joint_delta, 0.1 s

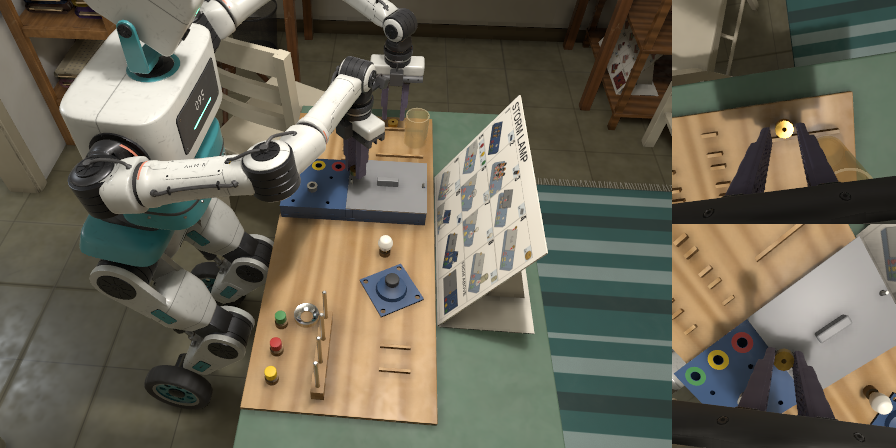R joints 100 -4 -93 71 -80 90 -157, 450 85 94, 0 0 -100, 78 -62 0, 24. L joints 114 51 -124 87 105 -77 125, 507 344 51, 0 1 -100, 100 9 0, 34. Torso joints 257. Base. Camera 604 -866 1049, -13 63 -77, 98 19 -2

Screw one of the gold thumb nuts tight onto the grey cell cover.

R500502500502500500501494 B500500500
